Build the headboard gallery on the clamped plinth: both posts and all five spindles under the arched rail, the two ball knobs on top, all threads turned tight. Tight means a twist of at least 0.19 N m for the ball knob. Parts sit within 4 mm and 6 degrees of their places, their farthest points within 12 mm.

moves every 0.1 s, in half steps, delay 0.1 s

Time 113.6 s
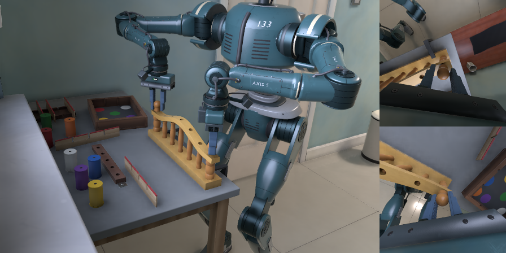C524 R478619553500600500405500532025e441557618 L523617474500600500494500400035e597565463

R500508500500500500511
R500504500
R500502500 L500500500500494500500
R500498500500494500500 L500498500500468500500
R500498500500486500500 L500500500498440499500
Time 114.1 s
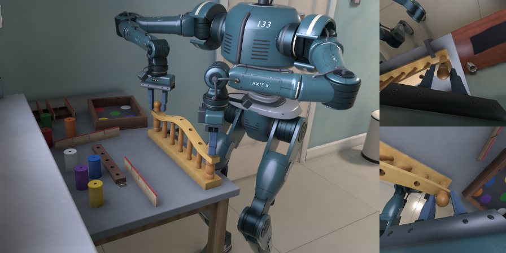C524 R478620553500600500405500532036e441557617 L523617474500600500495500400035e597565463

R498498499500480500500 L500500500499420497500
R498500499500478500500 L500500500501408498500
R500500500500476500500 L500500500501404498500e500502500
R502500501500476500500 L500500500499402497500
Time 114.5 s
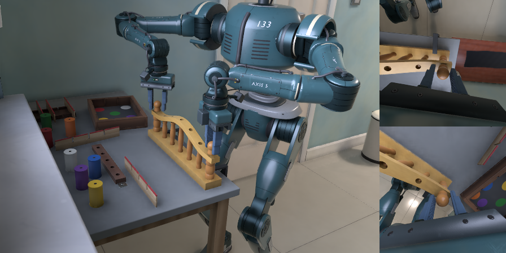C524 R477620553500600500402500519036e441557617 L523617474500600500549500413035e597567464

R500500500500476500500 L500500500498402499500
R500500500500478500500 L500502500500402500500
R500500500500478500500 L501500498501402498500
R500500500500476500500 L500500500499404497500e502504501
